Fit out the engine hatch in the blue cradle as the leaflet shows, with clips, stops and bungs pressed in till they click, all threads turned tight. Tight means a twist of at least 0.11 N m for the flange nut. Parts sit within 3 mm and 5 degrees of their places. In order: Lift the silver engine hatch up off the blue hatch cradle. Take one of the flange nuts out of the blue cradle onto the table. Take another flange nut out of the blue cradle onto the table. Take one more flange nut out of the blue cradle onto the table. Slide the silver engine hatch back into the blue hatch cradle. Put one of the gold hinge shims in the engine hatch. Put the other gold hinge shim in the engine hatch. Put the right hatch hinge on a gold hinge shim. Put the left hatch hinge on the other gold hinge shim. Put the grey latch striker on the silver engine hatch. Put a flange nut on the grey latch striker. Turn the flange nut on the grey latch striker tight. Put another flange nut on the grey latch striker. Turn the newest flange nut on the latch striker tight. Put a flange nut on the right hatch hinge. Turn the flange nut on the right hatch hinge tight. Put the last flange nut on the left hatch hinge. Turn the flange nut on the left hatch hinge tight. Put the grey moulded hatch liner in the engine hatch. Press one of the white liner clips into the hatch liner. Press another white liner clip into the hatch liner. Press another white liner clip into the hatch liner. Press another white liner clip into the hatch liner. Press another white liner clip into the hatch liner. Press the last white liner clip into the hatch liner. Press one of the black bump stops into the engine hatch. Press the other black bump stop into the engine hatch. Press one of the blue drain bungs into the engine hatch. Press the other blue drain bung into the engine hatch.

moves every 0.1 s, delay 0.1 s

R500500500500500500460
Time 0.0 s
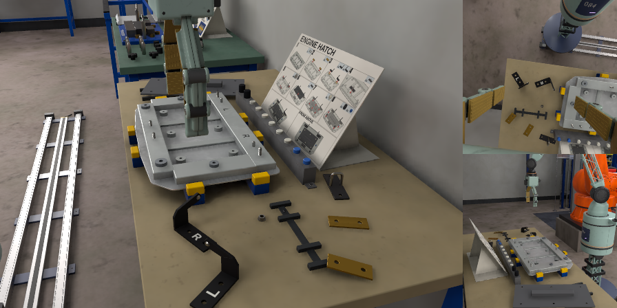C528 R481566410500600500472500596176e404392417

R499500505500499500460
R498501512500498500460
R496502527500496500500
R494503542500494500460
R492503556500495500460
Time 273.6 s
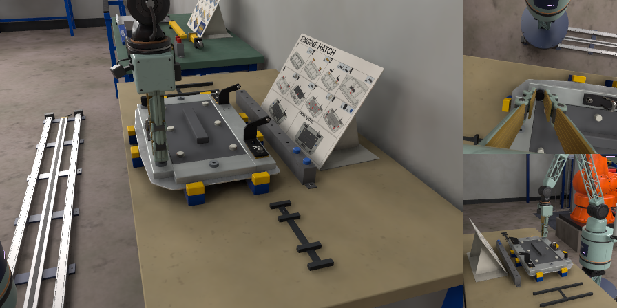C528 R457614466500600500472500596022e400428446

R500508500
hold
hold
R500503500
R500498500
R500497500
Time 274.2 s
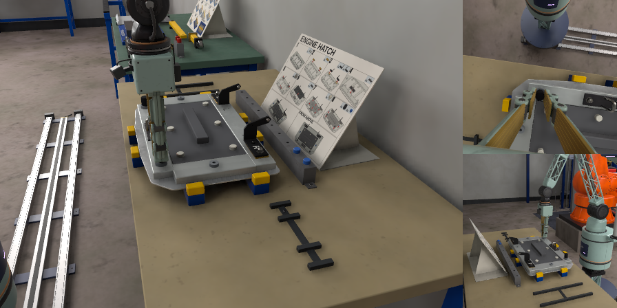C528 R457614466500600500472500596022e400428446

hold
hold
R500497500500500500511
hold
hold
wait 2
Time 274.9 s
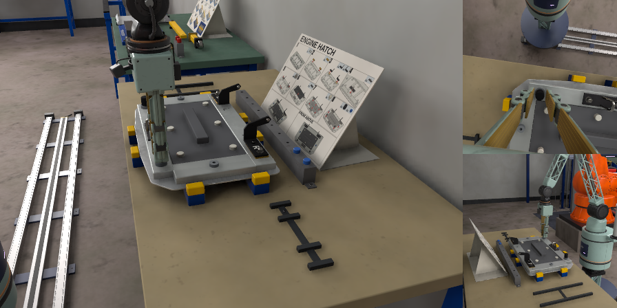C528 R457613466500600500472500596033e399428446

hold
R500492500
R501482500
R506467500500500500497
R516461501
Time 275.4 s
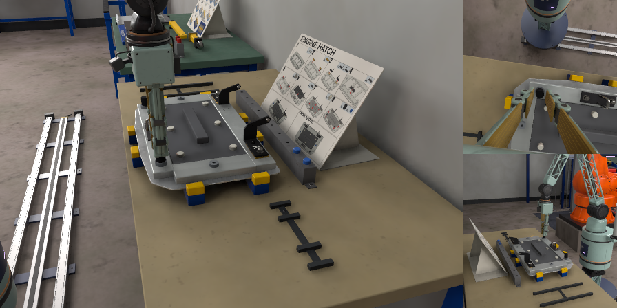C528 R457608466500600500472500596033e396426445

R532465502500501500500
R548478503
R562494503500501501500
R568504503
R571514504
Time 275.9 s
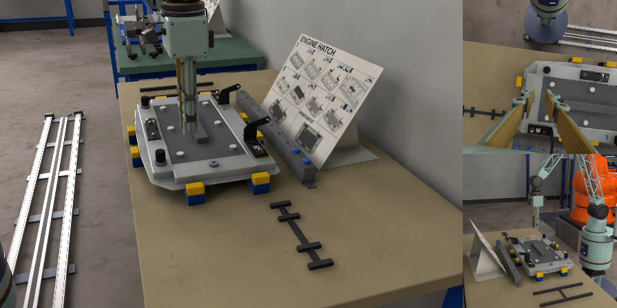C528 R479595468499600500473500596031e397426442

R570518504
R570520504
R569520504
R570521504
R570521504500499497500
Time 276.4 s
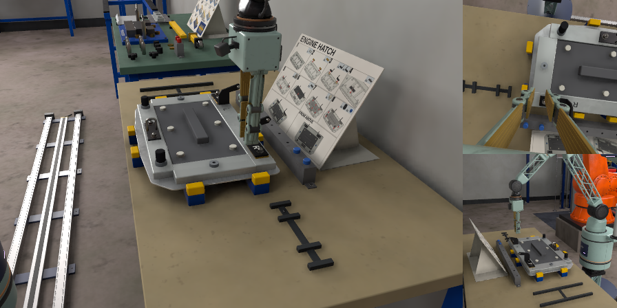C528 R514604470497600500473499596031e426442447

R568521504
R564520503
R551522502
R535522501
R518521501
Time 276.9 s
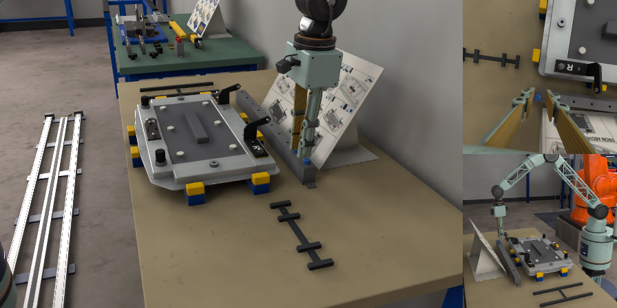C528 R546615472497600500472499596030e453465450

R507517500
R501509500
R500504500
hold
hold
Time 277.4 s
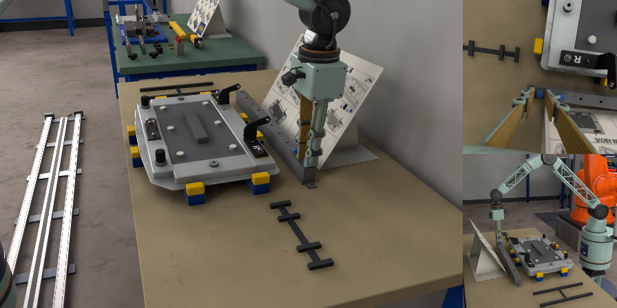C528 R548620472499600500472500596030e454467450

R500500500500500499478
hold
hold
hold
hold
